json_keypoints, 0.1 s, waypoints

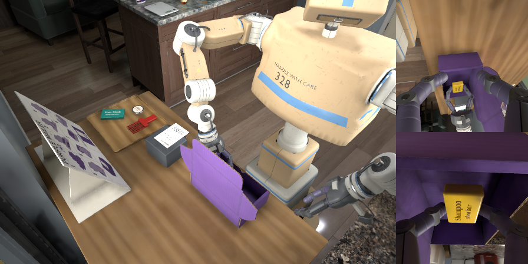R 422 -12 60, -2 47 -88, -100 -3 1, 40, tips 0 -28 146, 0 29 146. L 387 254 175, 23 -45 -86, 97 14 19, 40, tips 0 28 146, 0 -28 147. Base. Camera 851 359 830, -46 -54 -71, -76 65 1
{"right": {"points": [423.9, -68.5, 165.7, 451.8, -11.5, 59.6, 391.7, -13.2, 59.9], "thumb": [0.0, -27.7, 145.9], "index": [0.0, 29.0, 146.0]}, "left": {"points": [359.7, 308.2, 278.2, 416.3, 258.0, 180.5, 358.1, 249.8, 169.3], "thumb": [0.0, 28.4, 146.0], "index": [0.0, -28.0, 146.7]}, "base": [0.0, 0.0, 0.000]}

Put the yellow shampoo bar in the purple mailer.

{"right": {"points": [427.2, -68.9, 133.7, 448.1, -12.0, 27.7, 402.8, -13.3, 27.8], "thumb": [0.0, -19.7, 143.9], "index": [0.0, 16.9, 143.2]}, "left": {"points": [359.6, 308.0, 277.9, 416.2, 257.6, 180.2, 358.1, 249.6, 168.9], "thumb": [0.0, 28.6, 146.4], "index": [0.0, -28.3, 146.8]}, "base": [0.6, 0.1, 0.000]}
